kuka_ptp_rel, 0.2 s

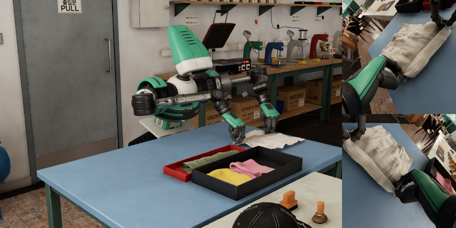R joints 115 49 -89 112 71 -71 52, 573 -99 17, -8 0 -100, 96 27 -7, 0, tips 16 43 122, 23 57 124, 6 56 124, -10 43 56, -22 42 51. L joints 128 53 -103 112 79 -61 46, 577 128 18, -7 -1 -100, -95 32 6, 0, tips 16 -42 122, 23 -57 124, 6 -56 124, -10 -43 56, -22 -42 51. Torso joints 98. Base. Camera 1668 -1438 555, -73 64 -23, 66 75 -1

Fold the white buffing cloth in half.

R: PTP_REL {A1 -0.52, A2 1.22, A3 -0.41, A4 2.73, A5 -4.08, A6 1.32, A7 2.24}
L: PTP_REL {A1 -0.34, A2 1.29, A3 -0.31, A4 2.32, A5 -3.59, A6 1.48, A7 1.61}
